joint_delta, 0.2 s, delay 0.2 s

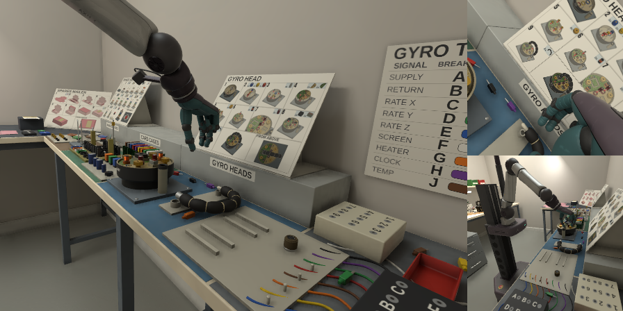R joints 0 21 -20 103 59 29 -79, 588 -76 962, 12 -4 -99, 96 27 10, 36, tips 15 22 124, 23 72 125, 7 72 126, -10 40 66, -21 39 60. Torso joints 602. Base. Camera 165 -587 1081, 72 66 -21, 68 -73 7

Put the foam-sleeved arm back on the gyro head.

R709748583180405945135501t500500500i500500500m500500500r500500500 B500500500
